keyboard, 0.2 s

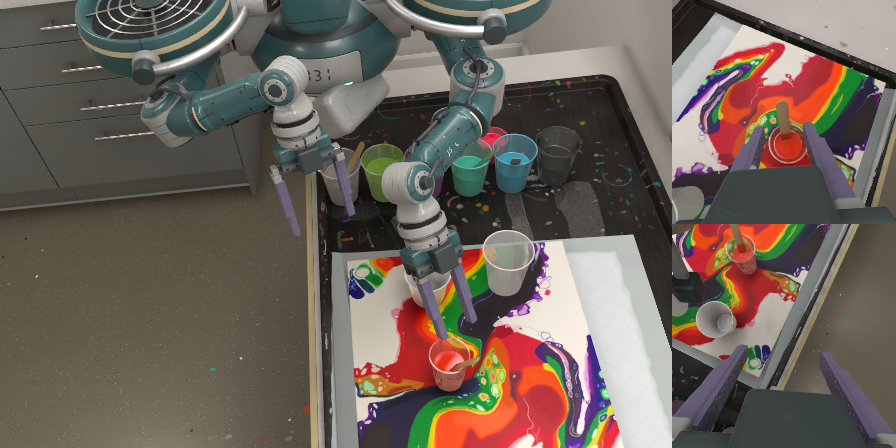R -115 876 738, 13 94 -32, -93 0 -38, 80. L 77 956 583, 25 83 -50, -84 -7 -53, 42. Camera 1168, -8 77 63, 99 11 0

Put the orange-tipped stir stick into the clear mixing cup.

R> f5 L> f5
